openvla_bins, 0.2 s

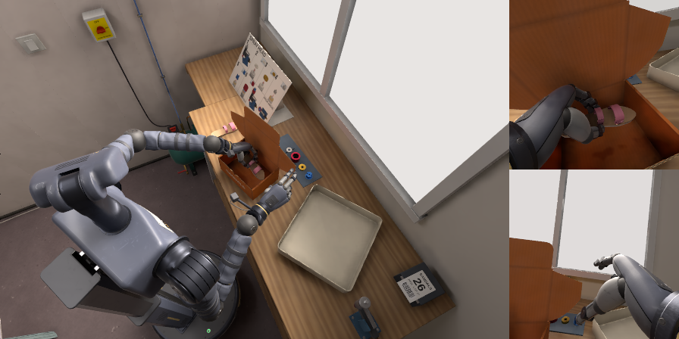R 101 41 1096, 34 -44 83, 67 -50 -54, 96, tips 15 -12 123, 23 106 124, 6 106 125, -10 40 66, -22 39 60. L -14 -34 1326, 39 68 63, -73 64 -24, 28, tips 15 -22 124, 24 -64 125, 7 -65 124, -10 -43 56, -22 -42 51. Base. Camera 1223, -2 -50 -86

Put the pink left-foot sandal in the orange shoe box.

128 128 128 128 128 128 255 128 128 128 128 128 128 128 128 128 128 128 128 128 128 128 130 142 154 128 128 128 34 128 127 128 128 128 128 128 128 128 128 128 128 128 128 128 128 128 128
